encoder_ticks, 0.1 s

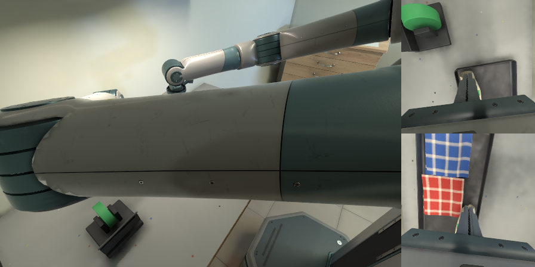R joints 67 1 -78 59 65 -87 -30, 684 52 841, 0 0 -100, -100 6 0, 2. L joints 83 35 -109 74 90 -67 -54, 700 290 843, 0 0 -100, 100 -7 0, 2. Torso joints 776. Base. Camera 231 479 1378, 47 -57 -67, -80 -60 -5
2813,2057,1158,2722,2782,1054,1705,2,2998,2447,809,2891,3076,1290,1430,2,776,0,0,2048

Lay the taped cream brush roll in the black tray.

2807,2052,1156,2705,2778,1063,1700,0,2987,2441,811,2873,3077,1295,1415,0,776,0,0,2048
